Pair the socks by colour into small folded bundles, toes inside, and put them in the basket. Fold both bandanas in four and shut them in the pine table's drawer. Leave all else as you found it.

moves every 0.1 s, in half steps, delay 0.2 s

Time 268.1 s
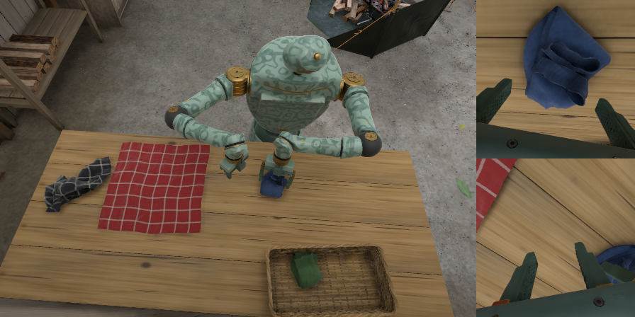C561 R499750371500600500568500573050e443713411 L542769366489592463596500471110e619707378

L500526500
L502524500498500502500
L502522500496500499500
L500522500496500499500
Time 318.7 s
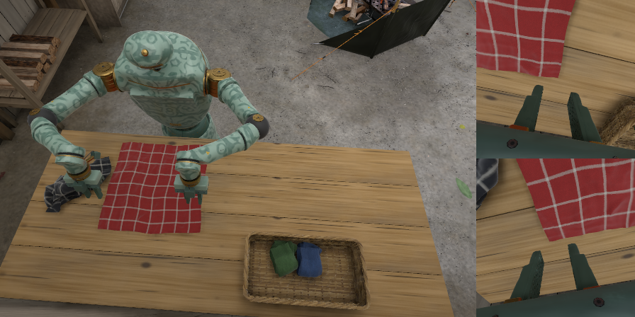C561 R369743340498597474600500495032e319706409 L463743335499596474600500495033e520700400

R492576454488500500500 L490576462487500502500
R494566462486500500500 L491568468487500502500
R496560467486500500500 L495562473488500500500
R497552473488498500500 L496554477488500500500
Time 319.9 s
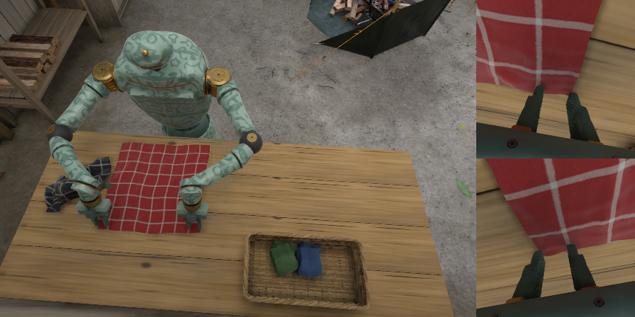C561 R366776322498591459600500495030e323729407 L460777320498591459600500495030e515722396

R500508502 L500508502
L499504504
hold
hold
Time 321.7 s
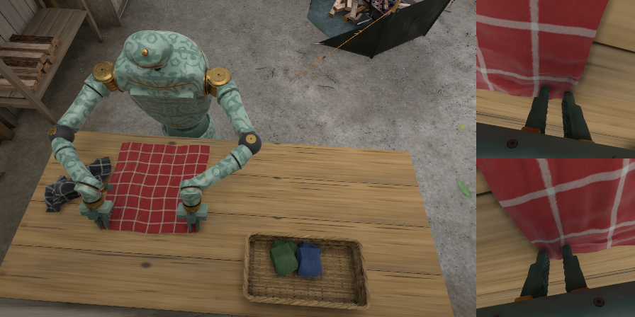C561 R367778322498591458600500495015e324731407 L459779319498590458600500495015e514724396

R508504503 L493506505
R505504505500500500497 L495506505500500500497
R505504505 L495506505
R505504505 L495506505
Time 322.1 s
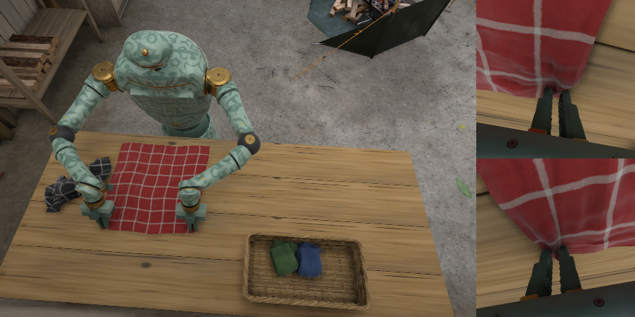C561 R368778321498590457600500495006e324731407 L458779319498591458600500495007e514724395

hold
hold
R503504505502500498495
hold
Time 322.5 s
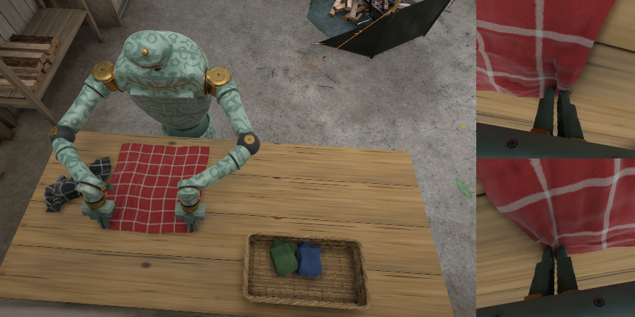C561 R368778321498590457600500495006e324731407 L457779319498590457600500495006e513724395

L497506506
hold
hold
hold
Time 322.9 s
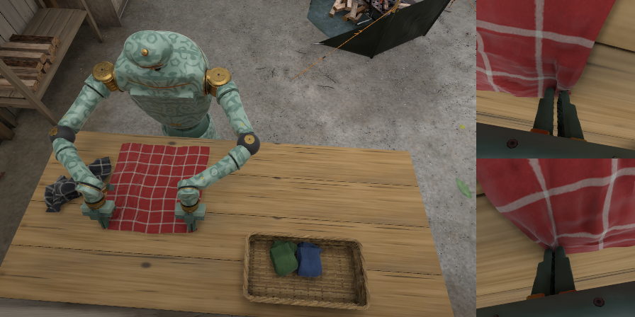C561 R368778321498591458600500495002e324731407 L457779319498590457600500495006e513724395

hold
R501504504500500500500
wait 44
R504504503
hold
R501504504
hold
hold
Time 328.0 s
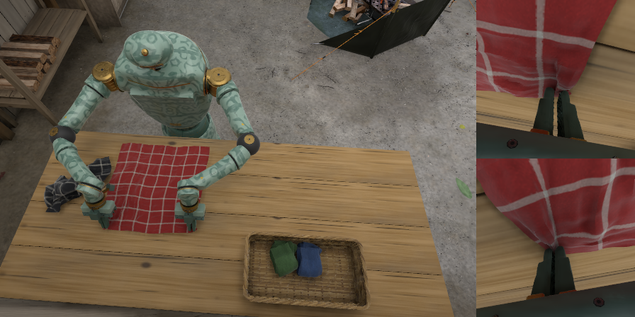C561 R368778321498590457600500495002e325731406 L457779319498590457600500495006e513724395

hold
hold
hold
hold
hold
hold
hold
hold
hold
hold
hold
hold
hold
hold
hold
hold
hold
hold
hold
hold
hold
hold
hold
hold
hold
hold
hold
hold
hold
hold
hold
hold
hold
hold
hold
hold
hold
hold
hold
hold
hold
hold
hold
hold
R501504504
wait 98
L499504504502500500500
R501500506504500501500 L499500506504500501500
R503494509506500499500 L499496508506500501500
R503484509506500499500 L498486510506500499500
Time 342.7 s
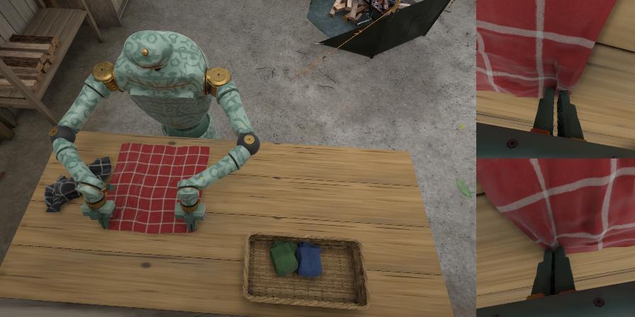C561 R368778321498591458600500495002e325730406 L457779319498591458600500495006e513723395

R502474511506500499500 L500476512506500499500
R500466512506500501500 L500466512506500499495
R500460514506500499500 L502460514506500501500
R502456514506500499500 L502456514506500501500
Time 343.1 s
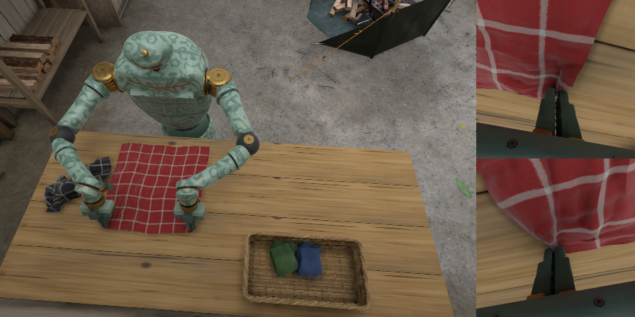C561 R369776322498592462600500495002e325729406 L457777320498592461600500495004e513722395

R502458514 L502456514506500499500
R502472511502500500500 L500470510
hold
hold
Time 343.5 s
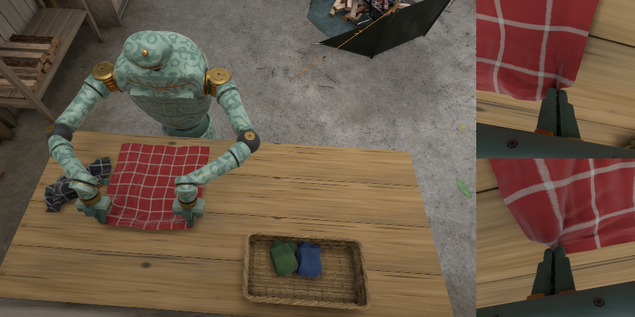C561 R369767324498594465600500495002e325724405 L457768322498594465600500495001e513717395

R499500504
hold
hold
hold
R499502506 L499502506
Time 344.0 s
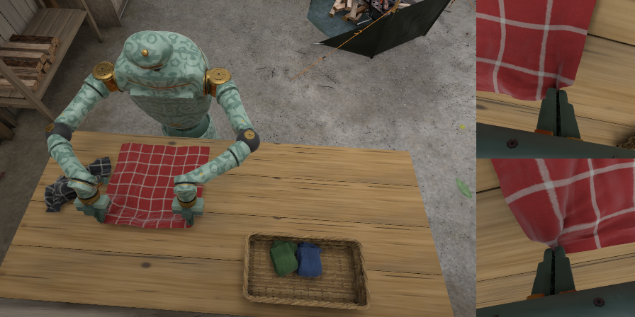C561 R369766324498594466600500495002e325723405 L457767322499594466600500495001e513716394

hold
hold
hold
hold
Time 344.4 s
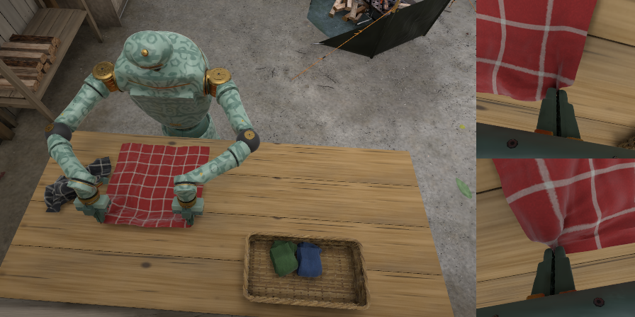C561 R368766324498594466600500495002e325723405 L457767322498594466600500495001e513716394

R501496506 L501496506
R501482520504500499500 L503482519504500501500
R500466535508500499500 L504468533508500499500
R501458541510500500500 L505460541510500500500
R501460541510500500500 L505462541510500500500
R501466541510500500500 L505464539510500500500
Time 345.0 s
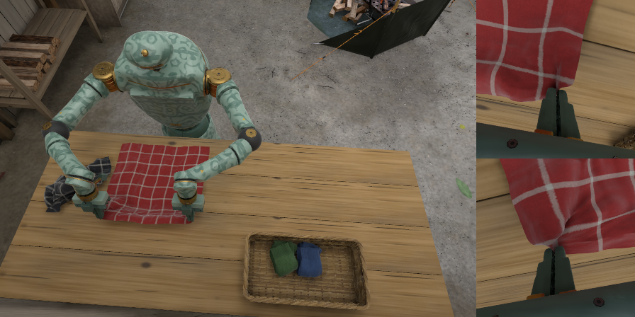C561 R368762328498595469600500495002e324721406 L458763326499595469600500495001e514714395

R501466543510500500500 L505466541510500500500
R501468543510502500500 L505470543511500498500
R501472543510502500500 L505474543511500498500
R500476545510500500500 L505476543511500498500
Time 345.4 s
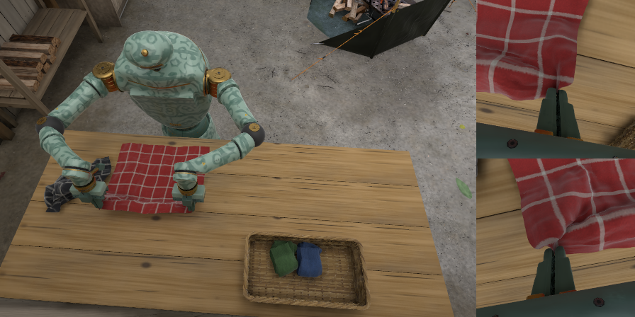C561 R368755336499597476600500495002e321716407 L459755334498597476600501495001e517709397

R500476545510500500500 L505478543510500500500
R500476547512500500500 L504478545510500500500
R500478547512500500500 L504480547513500498500
R502480547512500500500 L504480547513500498500
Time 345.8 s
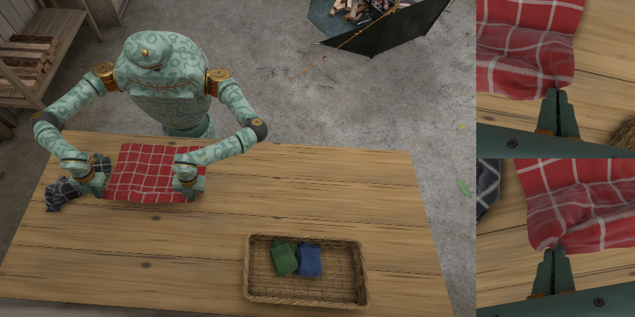C561 R369750345499599483600500495002e319711409 L459750342499599483600501495001e519704399

R500480547512500500500 L504482547513500498500
R502482547512500500500 L504484547513500498500
R502486547512500500500 L502486547513500498500
R502490547512500500500 L502490549513500498500
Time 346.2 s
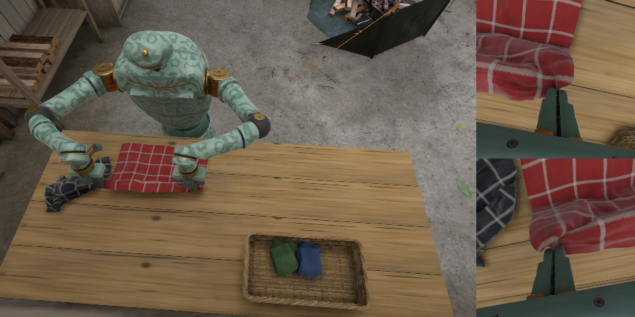C561 R369745355500600493600500495002e316704411 L460746353499600493600500495001e522699401

R502494549512502500500 L504494549511500498500
R502498549512500500500 L504498549511500498500
R502500549510500500500 L504502549512500500500
R501504551510500500500 L504506549512500500500
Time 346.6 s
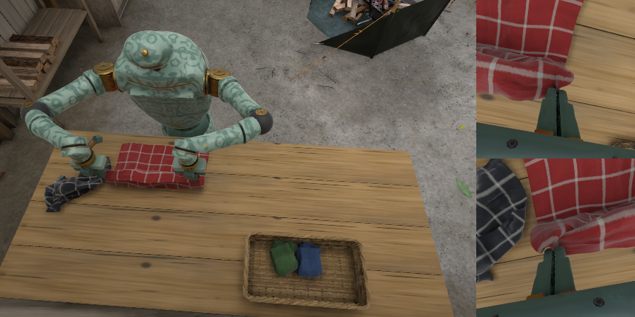C561 R370744364500600500600500494002e314702413 L460744361500600500600500495001e523696403

R501506551512500500500 L503508551513500498500
R503508551512500500500 L503510551513500498500
R503512551512500500500 L503512551513500498500
R503514551513500498500 L503512553513500498500
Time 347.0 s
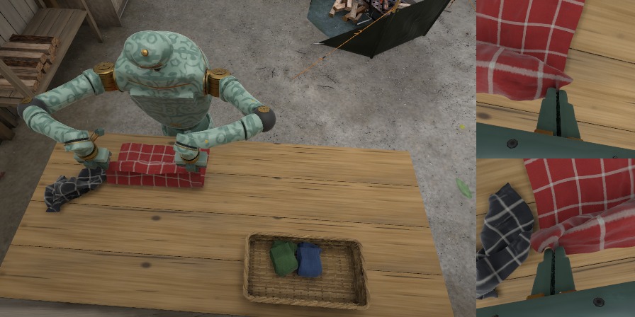C561 R370745375500600509600500495002e311700416 L461746372500600509600500495001e526695405

R501514551513500498500 L503512551513500498500
R502514549512500500500 L504514549512500500500
R502514549512500500500e506522489 L504516549512500500500
R502516547512500500500e506528487 L504520547513500498500
